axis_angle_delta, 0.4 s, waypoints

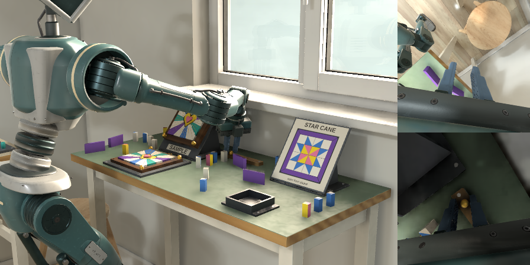R 595 -153 27, 11 26 -96, 92 -39 0, 23. L 290 398 155, 0 -1 -100, 80 60 -1, 28. Base. Camera -763 -1481 572, 65 72 -25, 74 -68 -2

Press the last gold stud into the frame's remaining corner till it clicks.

right position: 0.0 0.0 0.0; rotation: 0.67 0.74 -0.03 0.2; gripper: 0.0
left position: 0.0 0.0 0.0
base: 0.0 0.0 0.0
